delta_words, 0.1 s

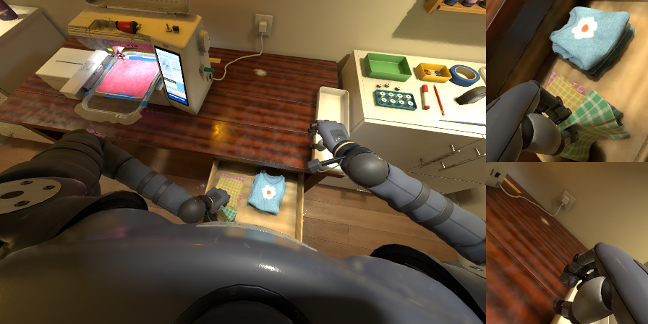R 234 475 306, -4 92 39, -10 -39 92, 23, tips 15 28 124, 21 66 125, 4 66 125, -12 66 122, -28 68 109. L -90 687 115, -12 98 -15, -60 -20 -77, 2, tips 15 -38 125, 21 -55 125, 4 -54 124, -12 -55 122, -28 -58 109. Base. Camera 802, 0 91 42, 100 0 0

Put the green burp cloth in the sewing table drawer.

R right 0 close 1t500500500i500501500m500500500r500500500l500500500 L right 4 down 4 away 18 tipaway 0 close 2t501496499i500503499m500501499r500500500l500500500 B500500500
